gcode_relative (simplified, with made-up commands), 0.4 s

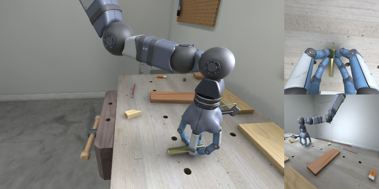R 366 -246 21, 0 0 -100, -60 -80 0, 20, tips 0 -18 145, 18 4 145, 3 19 144, -15 -3 144. Base. Camera 185 -559 366, 6 88 -47, 100 -6 2

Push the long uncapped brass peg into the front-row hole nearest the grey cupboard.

G91 G1 X10.8 Y17.2 Z48.5 A-2.4 B-3.7 C0.9 S5.1
M100 (index) -0.7 -3.7 -1.1
M100 (middle) -2.0 -1.0 0.2
M100 (ring) 0.0 2.5 0.1
